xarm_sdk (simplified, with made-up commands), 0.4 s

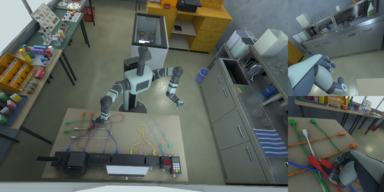R 192 -569 -1, 24 -42 -88, -97 -7 -23, 0, tips 15 30 91, 18 45 91, 5 37 60, -8 34 54. L 458 307 133, 42 -1 -91, 0 -100 1, 22, tips 14 -15 91, 13 -63 92, 6 -36 63, -8 -34 55. Base. Camera 794 -494 1336, -43 35 -83, 48 87 12
right.set_servo_cartesian([191.7, -569.0, -0.8, -165.0, -24.9, -92.5])
right.set_gripper_position(0)
right.move_thumb(14.5, 30.0, 90.5)
right.move_index(18.1, 45.1, 91.3)
right.move_middle(5.4, 36.6, 59.9)
right.move_ring(-8.4, 33.8, 53.6)
left.set_servo_cartesian([458.1, 307.4, 133.2, 179.6, -25.0, 0.2])
left.set_gripper_position(228)
left.move_thumb(13.8, -15.5, 90.6)
left.move_index(13.4, -63.0, 91.8)
left.move_middle(5.5, -36.4, 62.6)
left.move_ring(-8.3, -33.9, 55.3)
base.move(0.0, 0.0, 0.0)

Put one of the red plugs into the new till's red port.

right.set_servo_cartesian([191.9, -569.9, 24.2, -164.8, -24.9, -92.6])
right.move_thumb(14.6, 35.5, 88.4)
right.move_index(16.4, 41.1, 90.0)
right.move_middle(5.4, 36.6, 56.4)
right.move_ring(-8.4, 33.8, 50.9)
left.set_servo_cartesian([458.2, 306.9, 133.4, 179.6, -25.0, 0.2])
left.set_gripper_position(230)
left.move_thumb(13.7, -15.3, 90.6)
left.move_index(13.4, -63.1, 91.9)
left.move_middle(5.5, -36.4, 62.7)
left.move_ring(-8.3, -33.5, 54.5)
